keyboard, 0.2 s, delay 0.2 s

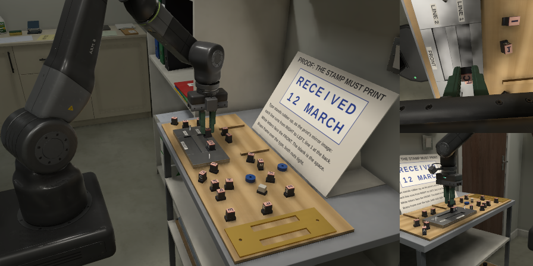R 22 476 943, 0 100 -1, 96 0 29, 17. Base. Camera 554, 0 46 89, 100 0 0

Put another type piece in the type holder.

> f2 j1 x5
